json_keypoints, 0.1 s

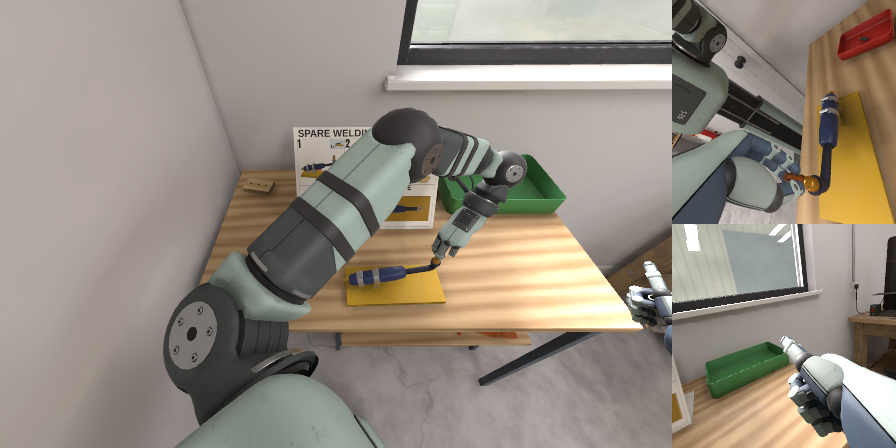R 597 -65 1071, 9 86 -51, 100 -6 7, 0, tips 55 80 67, 19 34 50, 5 31 48, -10 29 45. L 500 181 1006, 2 0 -100, 100 9 2, 4, tips 13 -31 104, 21 -48 106, 6 -47 105, -9 -35 47. Base. Head 52 49. Camera 105 60 1486, 41 52 -75, 78 -62 0
{"right": {"points": [585.6, -167.3, 1131.8, 586.6, -63.9, 1070.0, 606.6, -65.2, 1071.4], "thumb": [54.7, 80.0, 67.4], "index": [19.2, 33.8, 49.6], "middle": [4.5, 30.7, 48.1], "ring": [-9.7, 28.6, 44.9]}, "left": {"points": [497.7, 181.3, 1125.7, 512.1, 182.0, 1006.0, 488.1, 179.9, 1005.5], "thumb": [12.9, -30.6, 104.5], "index": [20.6, -47.7, 105.5], "middle": [5.5, -46.9, 105.0], "ring": [-9.0, -35.4, 46.6]}, "base": [0.0, 0.0, 0.000], "head": [0.900, 0.850]}

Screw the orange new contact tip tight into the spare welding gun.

{"right": {"points": [585.6, -166.1, 1132.1, 586.7, -62.9, 1070.0, 606.6, -64.2, 1071.4], "thumb": [54.1, 80.3, 67.5], "index": [19.6, 37.4, 47.2], "middle": [4.4, 35.5, 45.0], "ring": [-9.9, 31.0, 41.5]}, "left": {"points": [498.9, 183.0, 1126.1, 511.1, 189.6, 1006.3, 490.2, 176.0, 1006.0], "thumb": [12.9, -30.5, 104.5], "index": [20.6, -48.7, 105.5], "middle": [5.5, -47.9, 105.0], "ring": [-9.0, -34.8, 46.5]}, "head": [0.898, 0.850]}
